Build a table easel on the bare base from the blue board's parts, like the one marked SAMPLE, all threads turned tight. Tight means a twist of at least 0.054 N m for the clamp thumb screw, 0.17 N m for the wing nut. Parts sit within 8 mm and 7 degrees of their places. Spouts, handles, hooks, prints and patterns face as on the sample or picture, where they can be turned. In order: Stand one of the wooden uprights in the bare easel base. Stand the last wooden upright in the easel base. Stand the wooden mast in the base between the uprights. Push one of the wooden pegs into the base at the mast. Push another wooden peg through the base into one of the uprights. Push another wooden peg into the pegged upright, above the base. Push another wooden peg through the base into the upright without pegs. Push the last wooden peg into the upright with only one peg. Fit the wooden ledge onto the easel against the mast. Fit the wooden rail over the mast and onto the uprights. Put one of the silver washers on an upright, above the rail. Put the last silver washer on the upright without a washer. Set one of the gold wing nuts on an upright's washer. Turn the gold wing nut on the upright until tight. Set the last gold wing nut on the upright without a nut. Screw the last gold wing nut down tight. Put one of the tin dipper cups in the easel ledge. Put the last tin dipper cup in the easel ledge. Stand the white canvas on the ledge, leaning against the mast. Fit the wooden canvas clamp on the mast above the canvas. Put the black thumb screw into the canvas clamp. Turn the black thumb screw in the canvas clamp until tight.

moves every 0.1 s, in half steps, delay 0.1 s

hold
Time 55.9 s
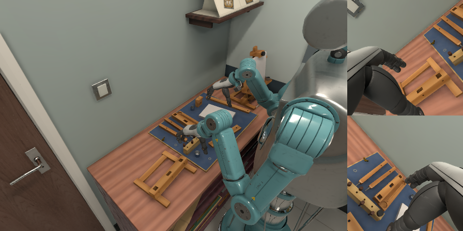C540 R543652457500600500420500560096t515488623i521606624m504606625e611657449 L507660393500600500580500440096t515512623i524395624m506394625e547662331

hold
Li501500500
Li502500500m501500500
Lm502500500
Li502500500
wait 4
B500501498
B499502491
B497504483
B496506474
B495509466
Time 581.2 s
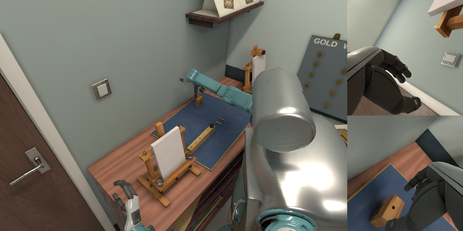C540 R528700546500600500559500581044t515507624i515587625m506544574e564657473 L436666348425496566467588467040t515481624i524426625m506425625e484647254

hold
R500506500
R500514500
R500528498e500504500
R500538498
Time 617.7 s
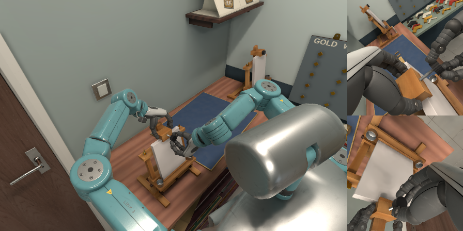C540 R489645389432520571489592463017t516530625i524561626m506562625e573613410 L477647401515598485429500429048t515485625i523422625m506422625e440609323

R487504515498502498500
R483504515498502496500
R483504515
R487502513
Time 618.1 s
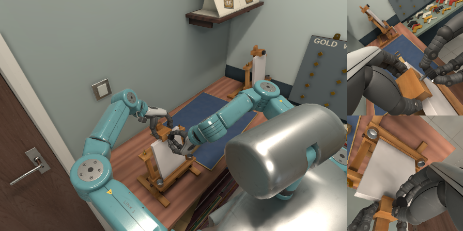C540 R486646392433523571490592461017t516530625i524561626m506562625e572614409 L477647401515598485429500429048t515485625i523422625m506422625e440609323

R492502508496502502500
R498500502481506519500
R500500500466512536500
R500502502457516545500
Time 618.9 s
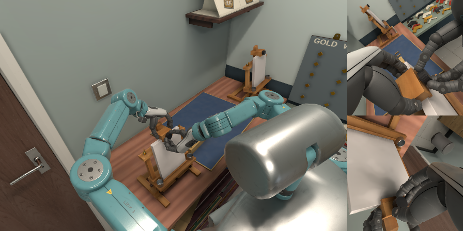C540 R484646393434524571453560436017t515530625i524561626m506562625e583630414 L476647401515598485429500429048t515485625i523422625m506422625e440609323

R500500502459514545500
R500500502474508528500
R500500502491504511500
hold
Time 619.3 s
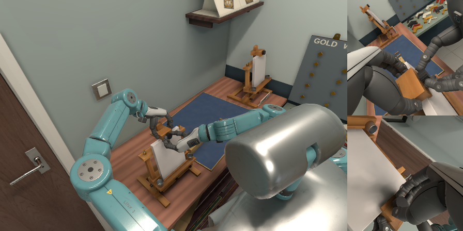C540 R484646393433524570434525429017t515530625i524561626m506562625e589644413 L477647401515598485429500429048t515485625i523422626m506422625e440609323

R500500500
Rt501510497i499492497m500497499
Rt500503499i500497499m500499500
Rt500499500i500501500m500501500
Rt500499500m500501500 L498500500
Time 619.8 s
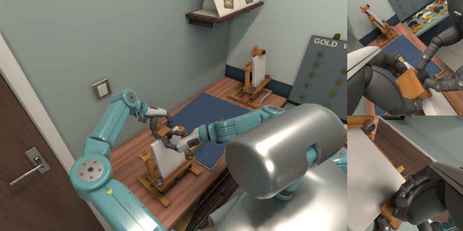C540 R484646393433524571434524429018t515529625i524561626m506563625e589645413 L477647401515598485429500429048t515485625i523422626m506422625e440609323

Rt500498500i499502500m500502500
Rt500498500i499502500m500502500
Rt500495500i499507500m500506500
Rt500495500i500510499m500508500
Ri500507499m501505500
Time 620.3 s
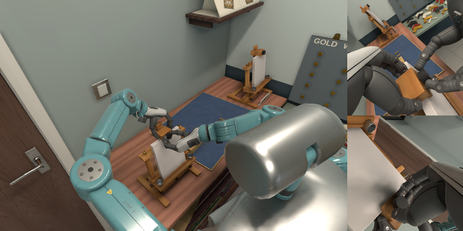C540 R484646393433524571434524429025t515526625i524566626m506566626e589645413 L476647401515598485429500429048t515485625i523422626m506422625e440609323

Ri500502499
hold
Rm500499500
Lt503465490m500517496
hold
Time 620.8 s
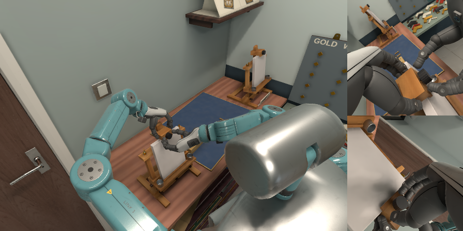C540 R484646393433524571434524429034t515523625i524571625m506571626e589645413 L476647401515598485429500429048t515485625i523422626m506422625e440609323

hold
R492502492
R487506487
R489516487504498496500
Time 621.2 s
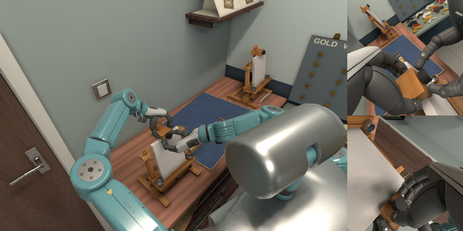C540 R483647392433524571434524429034t515522625i524571625m506571626e588645413 L476647401515598485429500429048t515485624i523422626m506421626e440609323

R495526488508498492500
R493526486509498489500t501504499
R487520483511496489500
R483510481512496491500t500506499
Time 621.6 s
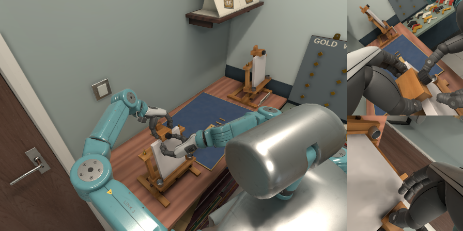C540 R482651390434524571436532430037t516519625i524571625m506571626e585646412 L476647401515598485429500429048t514485624i524422626m506422626e440609323

R481498481510498491500
R481486485510498491500t497505499
R485480491511496489500t496502500
R494476500511496489500
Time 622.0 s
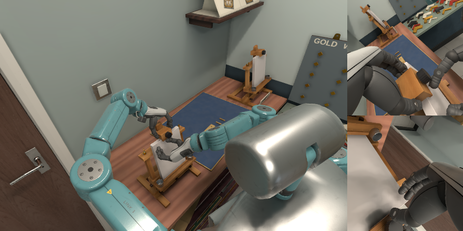C540 R478651386434523572440541431029t518527623i524571625m506571626e578643411 L476646401515598485429500429048t515485624i523422626m506422626e440609323

R500476508509498489500t496497501
R509480515509498489500t497495501
R515488519509498489500t498493501
R519498523509498489500t500493501
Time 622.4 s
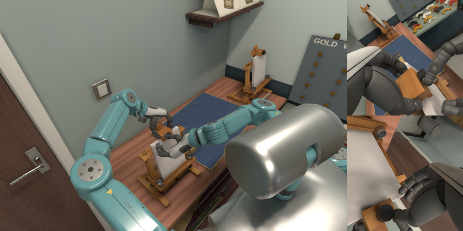C540 R479646388434523572445551434029t513527624i524571625m506571626e576635412 L476647401515598485429500429048t515485624i523422626m506422626e440609323

R521508521509498489500t502494501
R519520515510498491500
R514526507510498491500t504499500
R506530500509498489500t504501500e500496500 L500500500
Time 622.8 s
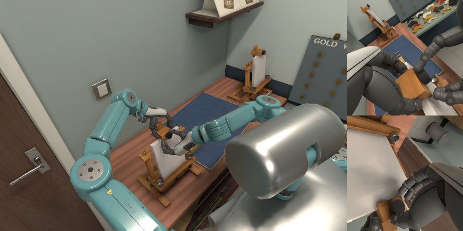C540 R483648392435522573449559437038t512519625i524571625m506571626e580633413 L476647401515598485429500429048t515485624i523422626m506422626e440609323

R500530492507498490500t504503499
R491524487509498489500t503505499
R487516483509498489500t501506499
R483504481510496491500t499506499
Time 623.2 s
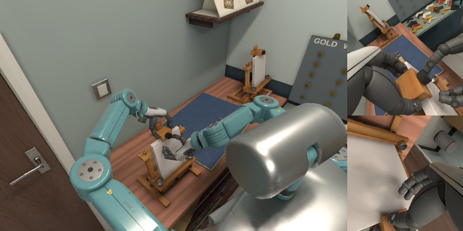C540 R482654390436522573455567441037t518519624i524571625m506571626e578632412 L476647401515598485429500429048t514485624i524422626m506422626e440609323

R481492481510496491500t498505500
R483482487510498491500t496504500
R488476495511498489500t495500500
R496474504511498489500t495498500 Lt504465490i499518496
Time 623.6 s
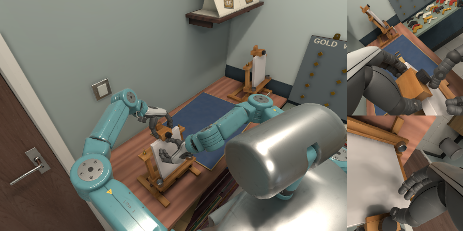C540 R479652387436521573461573444028t518528624i524571625m506571626e571629410 L476647401515598485429500429048t515485624i523422626m506422626e440609323

R505476512509498489500t496495501
R511482519510498491500t498494501
R517490523510498491500t500494501
R521502521509498489500
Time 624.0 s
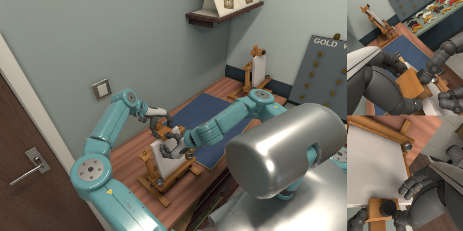C540 R480648390436520574467580450031t512525624i524571625m506571626e570623410 L477647401515598485429500429048t516485624i524422625m506421626e440609323

R521512519509498489500t502497500
R517522513509498489500t503499500
R512528505509498489500t504501500
R504530496509496489500t504504500
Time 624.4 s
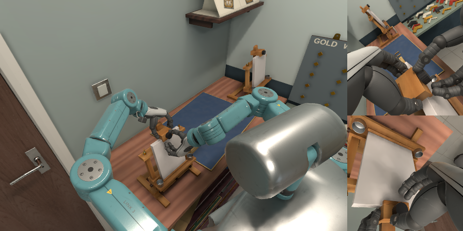C540 R484650393436520574474586455039t513517625i524571625m506571626e573622411 L477647401515598485429500429048t516485624i524422625m506422626e440609323

R497528488510496491500t503506500
R489520483510498491500t500508500
R485512479509498489500t498507499
R481500479509496489500t496506499
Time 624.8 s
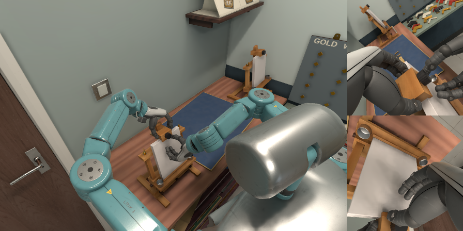C540 R484655392436519575481590461034t520522625i524571625m506571626e570622410 L476647401515598485429500429048t514485624i524422625m507422626e440609323

R479492481510496491500t494502499
R479498483
R483506483t496497500
R485494487t499496501
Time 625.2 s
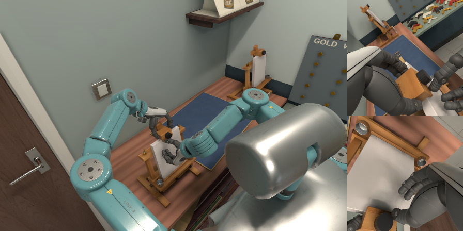C540 R480655388436518575487593465029t515527624i524571625m506571626e563620406 L476647401515598485429500429048t515485624i524422625m506422626e440609323

R488472493
R494462502
R503462512t501499500
R513468521
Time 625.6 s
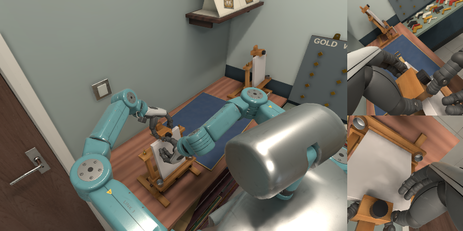C540 R478650387436519574487593465033t514523625i524571625m506571626e561618404 L476647401515598485429500429048t515485624i524422625m506422626e440609323

R520478527
R524490527500492502500
R526500525500486504500
R519504519500490502500
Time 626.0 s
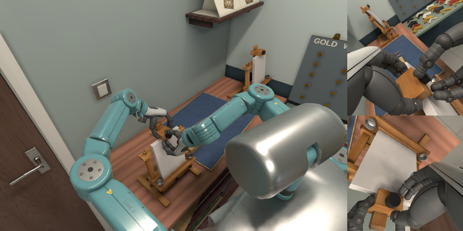C540 R482646392433518572487593464034t515523624i524571625m506572626e567616408 L477647401515598486429500429048t517485624i524421625m506422626e440609323

hold
R505506510502502498500m502498499
Rm502497499
Lt500467491i499520496
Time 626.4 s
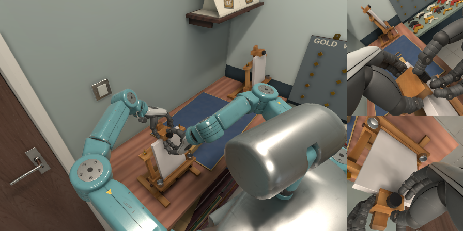C540 R483646392429517569487592464034t515523624i524571625m504572626e572617410 L477647401515598486430501429048t518484624i524420625m506421626e440609323

R506504508m502497499
R504504506
R502502504m503496499
R502500500
R504500498 Lt498467491
R508502502m503495498
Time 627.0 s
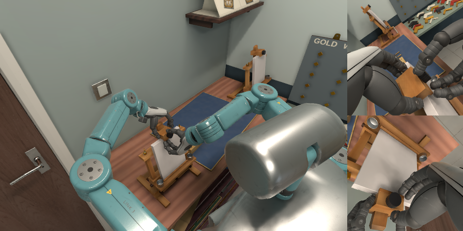C540 R482646392430517569487592464034t515523624i524571625m506572626e571617410 L477647401515598486430501429048t518484624i524420625m506421626e440609323

R510502505m502496499
R504502502m499501500
R500502500
Rm498502501
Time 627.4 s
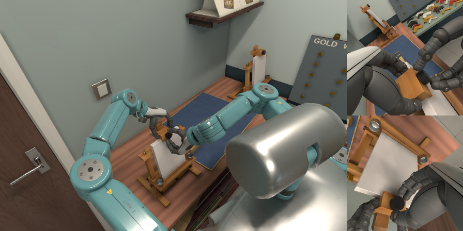C540 R484646392431517570487593464032t515523624i524571625m508568624e572617410 L476647401515598485429500429048t514485624i524422625m507421626e440609323

hold
Lt503466491i498518497
R498500500494500494500
R496502502487500489500
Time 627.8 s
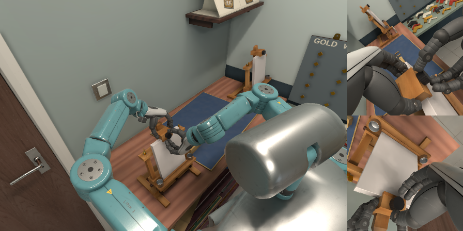C540 R484646392431518570488593464033t515523624i524571625m506570625e572617410 L476647401515598485429500429048t514485624i524422625m507421626e440609323

R496506500489500491500
R500512498
R508516504
R515520509
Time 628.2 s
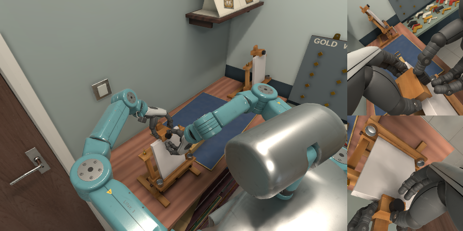C540 R484648392432526568493591459035t514521625i524571625m506570625e571617409 L476647401515598485429500429048t514485624i524422625m507421626e440609323

R514526507t501503500
R508530500t501505500 Lt504465490
R497528490t501506499
R489522485t499507499
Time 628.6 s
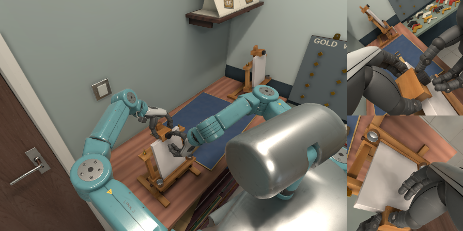C540 R486653393432526569492591459037t517519625i524571625m506570625e574620411 L476647401515598485429500429048t514485624i524422625m507421626e440609323

R483512481t498506499
R479502479t496504499
R479490479t495501500
R481482485t495498500
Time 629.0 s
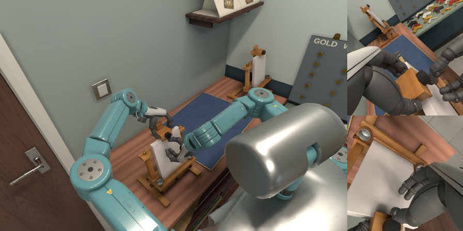C540 R482655390432526569493591459028t517528624i524571625m506570625e569621409 L476647401515598485429500429048t514485624i524422625m507422626e440609323

R481490485t496496501
R481498485t497495501
R485486491t500496501 Lt505465490m499517495
R494468504t502498500
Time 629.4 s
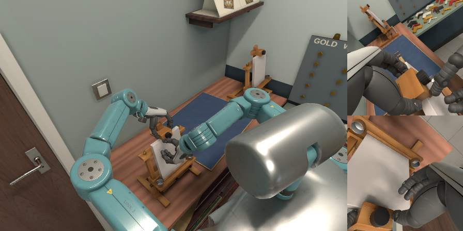C540 R479653386432526569493591459031t513525624i524571625m506570625e565620407 L476647401515598485429500429048t515485624i524422625m506422626e440609323

R507462516t502498500
R516470525502500500500t502498500
R524486529506502504500
R528498530508504508500
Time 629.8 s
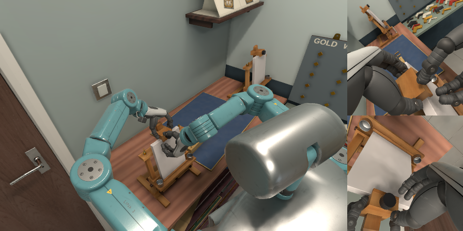C540 R480646390432525569492591460033t515523624i524571625m506570625e567616407 L476647401515598485429500429048t516485624i524422625m506422626e440609323

R521502519506504506500
R508502508
hold
hold
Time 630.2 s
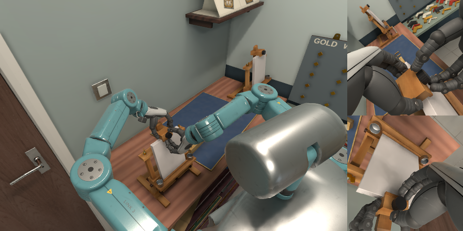C540 R484646394433520571489592463034t515522624i524571625m506570625e571617410 L476647401515598485429500429048t516485624i524422625m506422626e440609323

Rt500503500i500498500m500497500
R500500500500498502500t500505500i500496500m500495500
R500500502500494502500t500505500i500496500m500495500
R502500502500492502500t500505500i500496500m500495500
R502500502500494502500t500504500i500496500m500495500
